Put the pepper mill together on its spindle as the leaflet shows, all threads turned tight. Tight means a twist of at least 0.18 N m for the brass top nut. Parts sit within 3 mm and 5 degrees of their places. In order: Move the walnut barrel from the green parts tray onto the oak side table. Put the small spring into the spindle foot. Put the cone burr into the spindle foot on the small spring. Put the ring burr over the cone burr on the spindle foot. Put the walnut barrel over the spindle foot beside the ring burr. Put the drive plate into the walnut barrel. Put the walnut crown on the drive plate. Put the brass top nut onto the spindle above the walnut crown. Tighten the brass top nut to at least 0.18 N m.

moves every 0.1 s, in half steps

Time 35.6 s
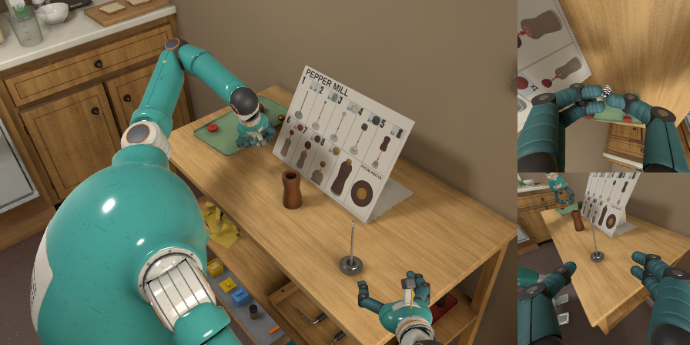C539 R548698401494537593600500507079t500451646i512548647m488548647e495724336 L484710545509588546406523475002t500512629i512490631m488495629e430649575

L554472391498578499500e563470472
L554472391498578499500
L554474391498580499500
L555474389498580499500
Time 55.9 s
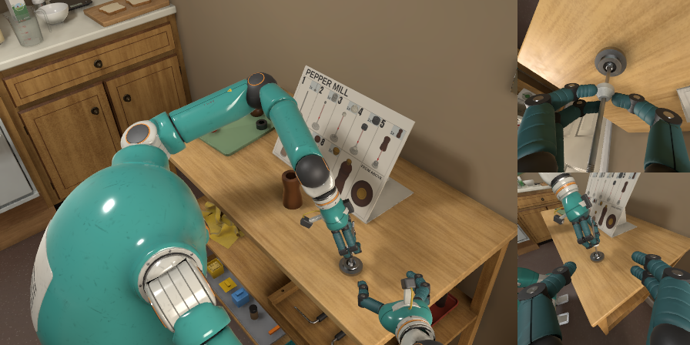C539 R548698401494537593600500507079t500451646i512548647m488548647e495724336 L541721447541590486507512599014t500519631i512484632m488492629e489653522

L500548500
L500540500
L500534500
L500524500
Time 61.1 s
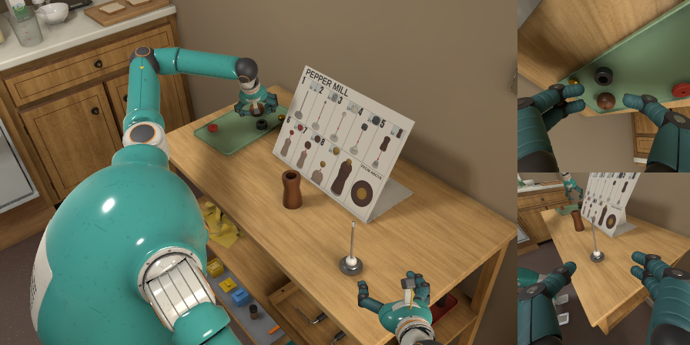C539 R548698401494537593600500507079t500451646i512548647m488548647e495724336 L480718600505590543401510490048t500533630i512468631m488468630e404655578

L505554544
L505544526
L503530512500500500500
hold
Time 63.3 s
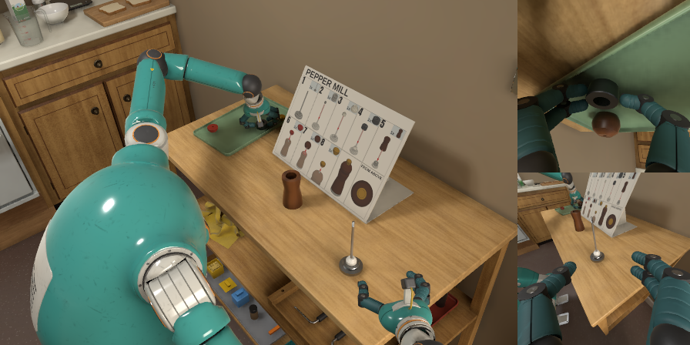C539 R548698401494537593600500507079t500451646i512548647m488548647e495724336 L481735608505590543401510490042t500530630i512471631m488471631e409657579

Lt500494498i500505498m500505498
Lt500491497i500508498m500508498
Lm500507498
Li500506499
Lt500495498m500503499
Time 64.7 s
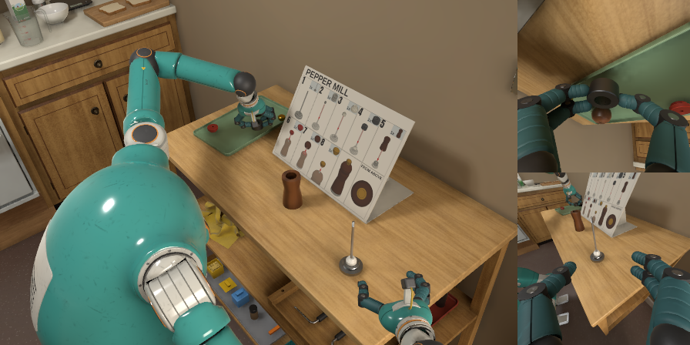C539 R548698401494537593600500507079t500451646i512548647m488548647e495724336 L478725593506590544401511491032t500525630i512475631m488477630e404655578

L493464382499520502500t500493497
L500466380499526502500t500492497i500507498m500504499
L506466378499528502500
L514468381500530503500
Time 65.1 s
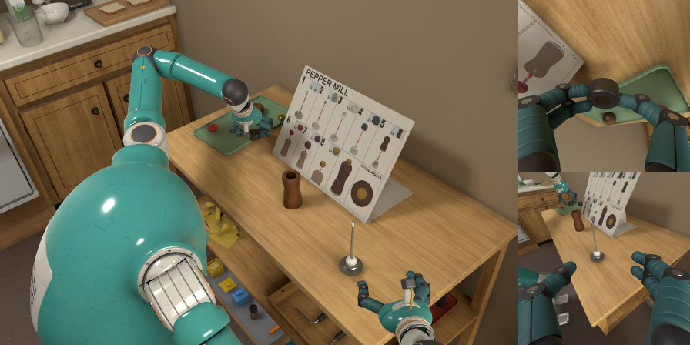C539 R548698401494537593600500507079t500451646i512548647m488548647e495724336 L479716564514590542401511510032t500525630i512475630m488478630e408654578

L520470380500534503500e580484497
L517476403499528502500
L513484442500518500500
L509494472499510502500e526508502
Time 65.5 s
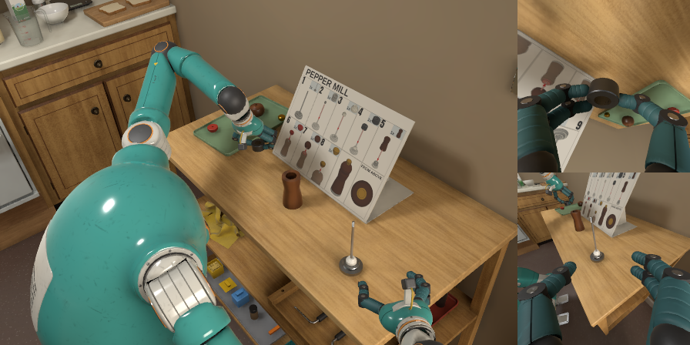C539 R548698401494537593600500507079t500451646i512548647m488548647e495724336 L483711545521590539405510529032t500525630i512475631m488478630e422651577

L508496479497508500500e525534506
L504496481498506499500e527550507
L504496481498506499500e529550504
L504494481500506500500e529542504
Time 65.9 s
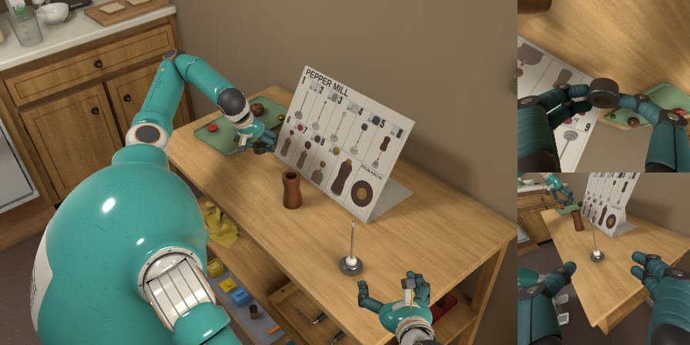C539 R548698401494537593600500507079t500451646i512548647m488548647e495724336 L485710540523590537406510534032t500525630i512475631m488478630e428660578

L504494481500506500500e530534500
L506494479500506500500e530530500
L506494479500506500500e531528498
L507494480500506500500e532524497
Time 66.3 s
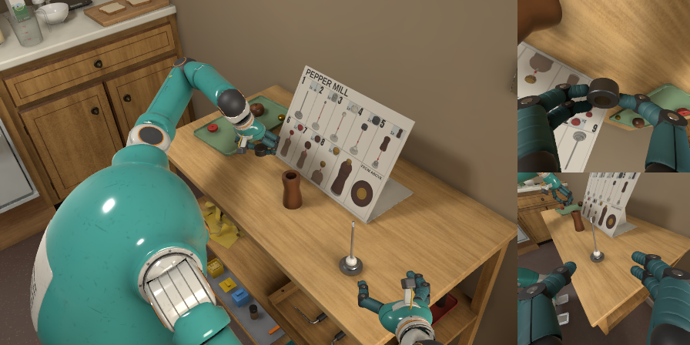C539 R548698401494537593600500507079t500451646i512548647m488548647e495724336 L486709536525590536408510538032t500525630i512475631m488478630e434667578

L507494473500508500500e539524491
L519486442500520500500e566504479
L532476404500534500500e594472460
Re502502501 L539472387500540500500e599442444
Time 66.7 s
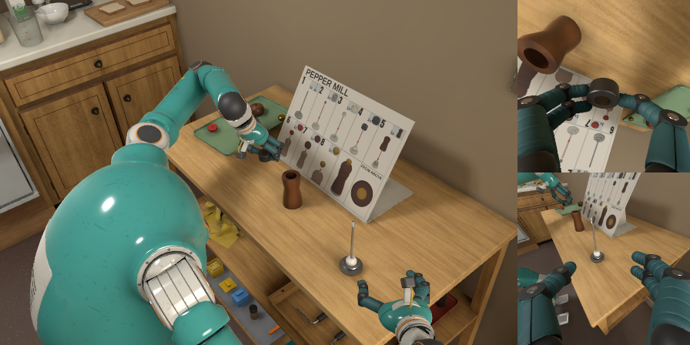C539 R548698401494537593600500507079t500451646i512548647m488548647e495724336 L490706523530590532415510551032t500525630i512475631m488478630e448667573

L540472385500540500500e585430439
L544472388500538500500e577428430
L547476390500538500500e569440427
L553476392498538499500e565466429
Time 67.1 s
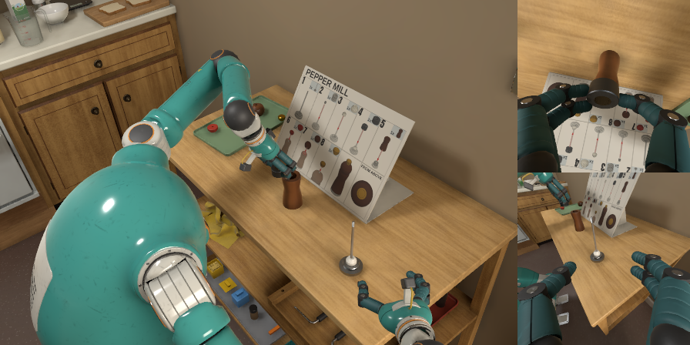C539 R548698401494537593600500507079t500451646i512548647m488548647e495724336 L499701502537590524430510571032t500525630i512475631m488478630e466653558

L557476393498536499500e564484428
L562478397498534499500
L566478397498532499500
L573480402498528499500
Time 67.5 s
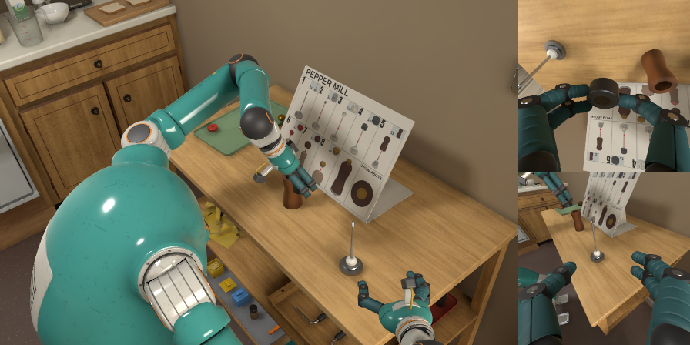C539 R548698401494537593600500507079t500451646i512548647m488548647e495724336 L515696476542590512454510588032t500525630i512475631m488478630e480650542

L578484406498524499500
L579486414498518499500
L576490424498510499500e528496426
L569494437498506499500
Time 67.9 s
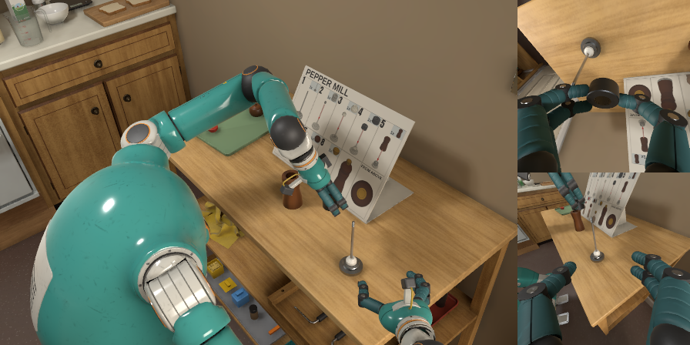C539 R548698401494537593600500507079t500451646i512548647m488548647e495724336 L532693457543590506466510594032t500525630i512475631m488478630e488650524

L557498450
L539504464t500492496m500503500
L523506475
L510504487
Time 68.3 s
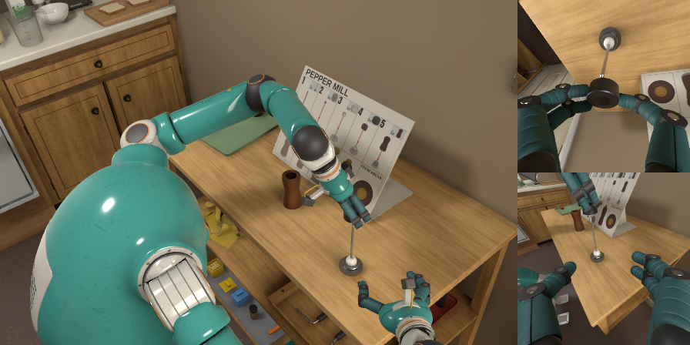C539 R548698401494537593600500507079t500451646i512548647m488548647e495724336 L541694449543590506467510594032t500525630i512475631m488477631e491651514

hold
L500500500
hold
hold
L500510500502500501500
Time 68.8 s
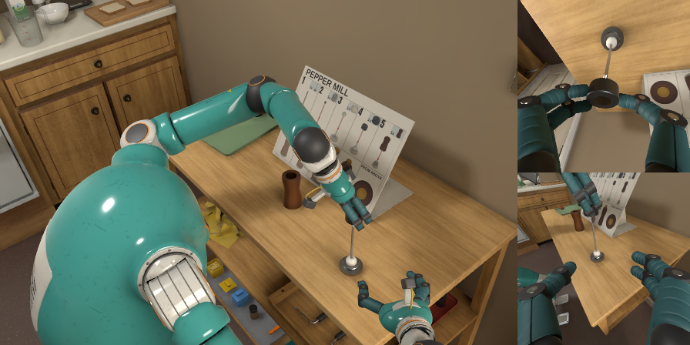C539 R548698401494537593600500507079t500451646i512548647m488548647e495724336 L542694448543590505467510594032t500525630i512475631m488477631e491651513

L500524497504500501500
L500540497
L498552499
L499562502
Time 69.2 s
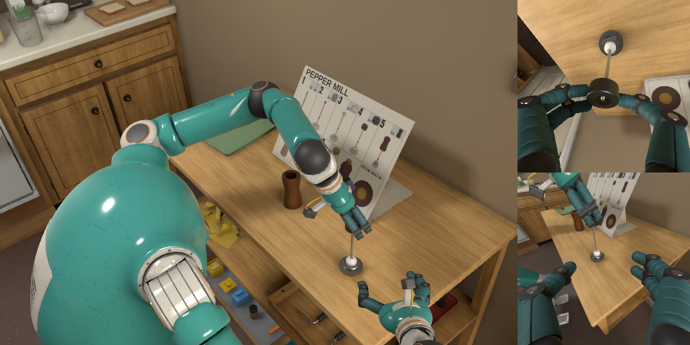C539 R548698401494537593600500507079t500451646i512548647m488548647e495724336 L542702448543590507467508594032t500525630i512475631m488477631e492655513

L500568500
L500566500e506534502
L500560500e504526501
L498554499
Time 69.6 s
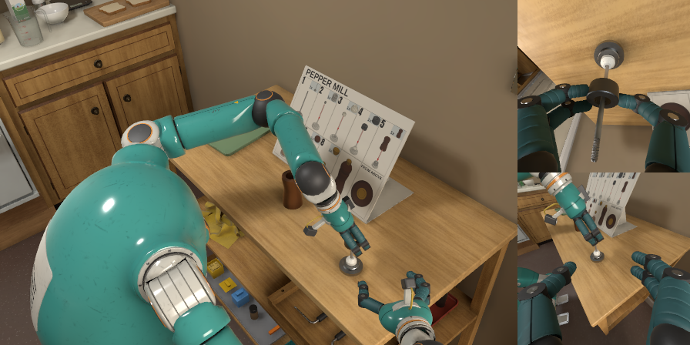C539 R548698401494537593600500507079t500451646i512548647m488548647e495724336 L542715448543590507467508594032t500525630i512475631m488477631e493663514

L498544499
L500532500
L500524500499498502500
L500512500
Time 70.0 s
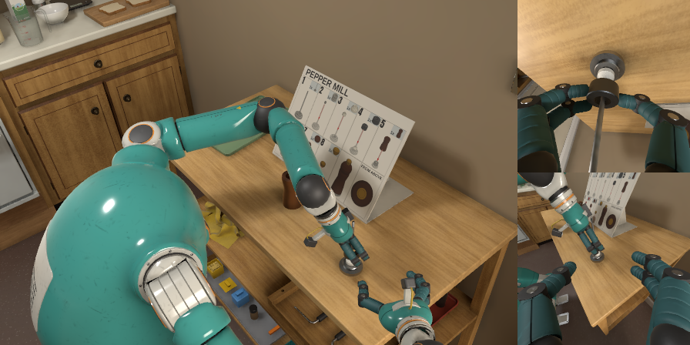C539 R548698401494537593600500507079t500451646i512548647m488548647e495724336 L542724448543590507467508594032t500525630i512475631m488477631e494667514

hold
hold
hold
L499506502
L499514502501500498500
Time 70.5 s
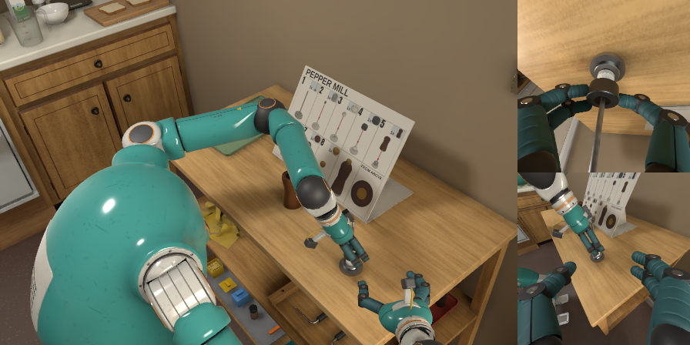C539 R548698401494537593600500507079t500451646i512548647m488548647e495724336 L542725448542590507466508594032t500525630i512475631m488477631e494668514

L499518502
L500518500
L500518500
L500518500
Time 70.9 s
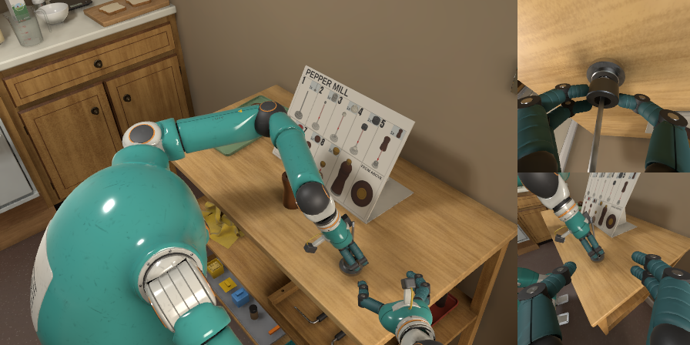C539 R548698401494537593600500507079t500451646i512548647m488548647e495724336 L542729448543590508467508594032t500525630i512475631m488477631e494670514

L500514500
L500508500
L500504500
hold
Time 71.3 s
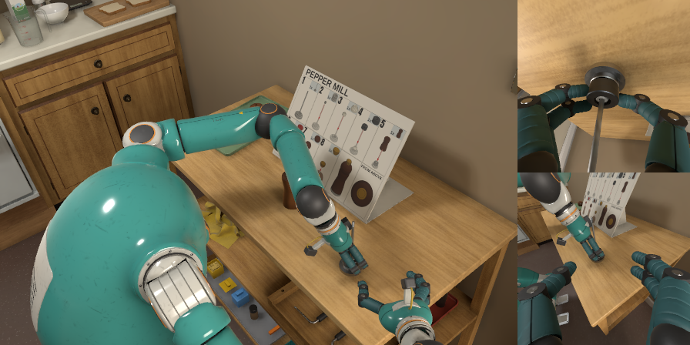C539 R548698401494537593600500507079t500451646i512548647m488548647e495724336 L542731448543590508467508594032t500525630i512475631m488477631e494672514

hold
hold
Lt500496498i500504499m500502499
Lt500500501i500501500m500501500
Lt500502500i500499500m500498500
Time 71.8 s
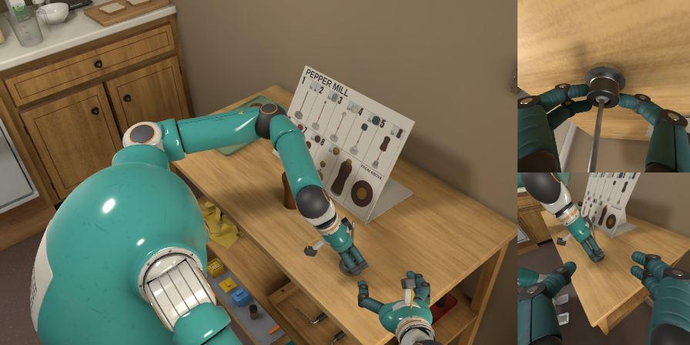C539 R548698401494537593600500507079t500451646i512548647m488548647e495724336 L542732448543590508467508594033t500526630i512474631m488477631e494672514

Lt500503500i500497500m500497500
Lt500504500i500496500m500495500
Lt500507500i500492503m500491501
Lt500509506i500489509m500488508
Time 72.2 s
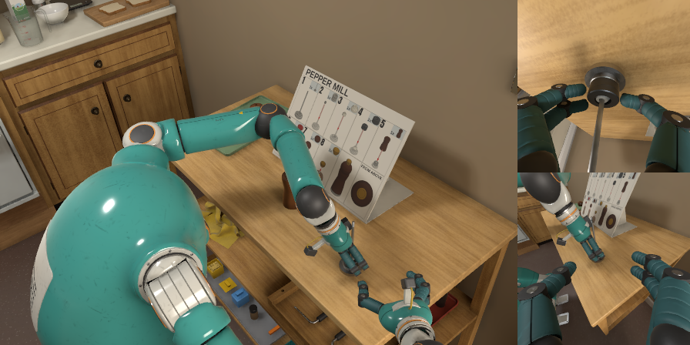C539 R548698401494537593600500507079t500451646i512548647m488548647e495724336 L542731448543590508467508594045t500532630i512468633m488470632e494672514

Lt500510509i500492508
Li500495505m500493506
Lm500497503
hold
hold
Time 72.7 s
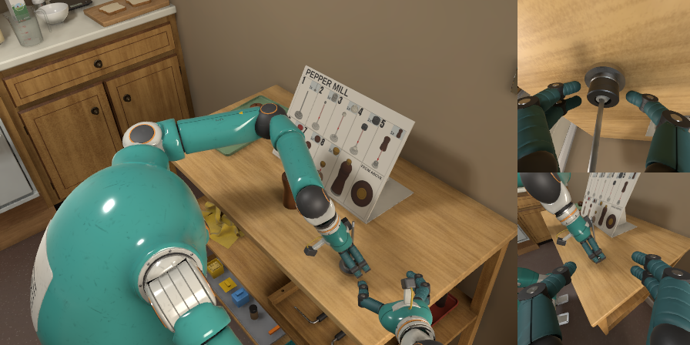C539 R548698401494537593600500507079t500451646i512548647m488548647e495724336 L542731448543590508467508594062t500540640i512461640m488461640e494672514

Lt500500499
hold
hold
hold
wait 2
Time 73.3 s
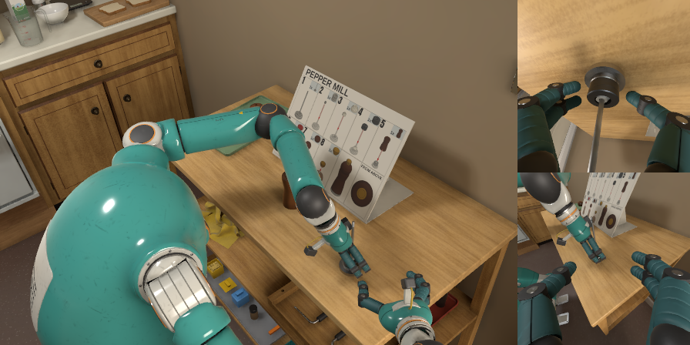C539 R548698401494537593600500507079t500451646i512548647m488548647e495724336 L542731448543590508467508594062t500540639i512461640m488461640e494672514

L496490499
L490476497
L480460500
L465444507e494462515
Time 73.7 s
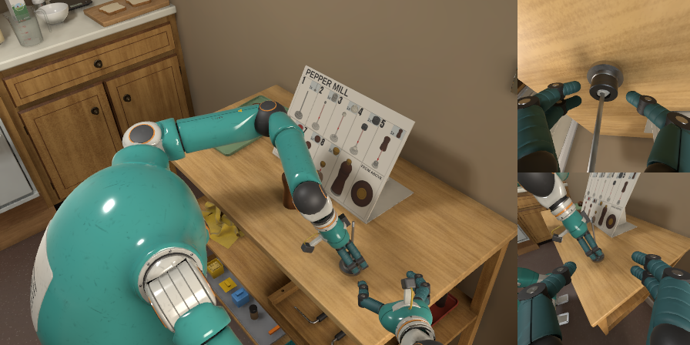C539 R548698401494537593600500507079t500451646i512548647m488548647e495724336 L539727448543590508467508594062t500540639i512461640m488461640e494669514

L450438527500502500500e487452538
L435444554502506501500
L428454576503510502500
L429458589505512504500
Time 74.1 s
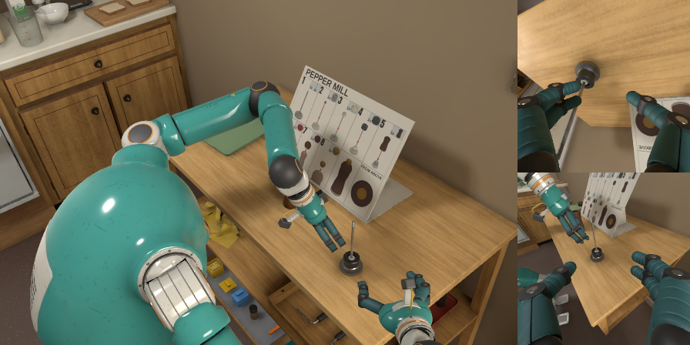C539 R548698401494537593600500507079t500451646i512548647m488548647e495724336 L526714458543590506471508595062t500540639i512461640m488461640e490660527

L434464595506514505500
L440468597506516505500
L445470601505516506500e428480601
L448472606504514505500e411480603
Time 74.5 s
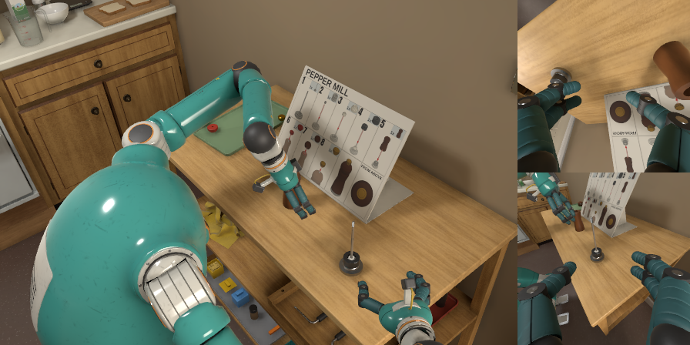C539 R548698401494537593600500507079t500451646i512548647m488548647e495724336 L512707478541591505481503598062t500540639i512461640m488461640e476656549

L458474603505514504500
L466480602505512504500
L479488592503508502500
L494496578503504502500
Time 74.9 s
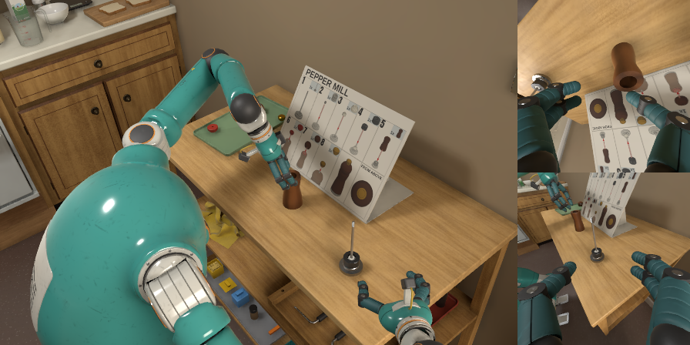C539 R548698401494537593600500507079t500451646i512548647m488548647e495724336 L504703500540592503490501599062t500540639i512461640m488461640e455655567

L507506558502502501500
L512518534
L511518516
L506508505
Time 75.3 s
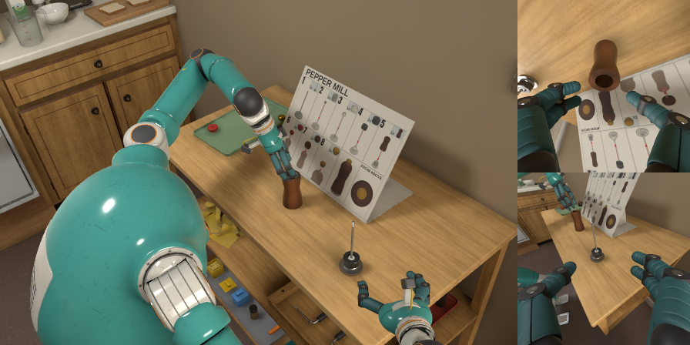C539 R548698401494537593600500507079t500451646i512548647m488548647e495724336 L505705508539592503491500600062t500540639i512461640m488461640e448657571

hold
hold
L500510500
L502520501
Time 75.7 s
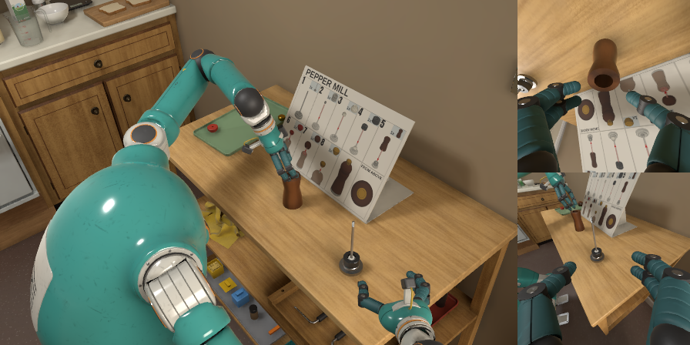C539 R548698401494537593600500507079t500451646i512548647m488548647e495724336 L506706508539592503491500600062t500540639i512461640m488461640e448658572

L502528501
L502534501
L502536501e502510501
L502534501
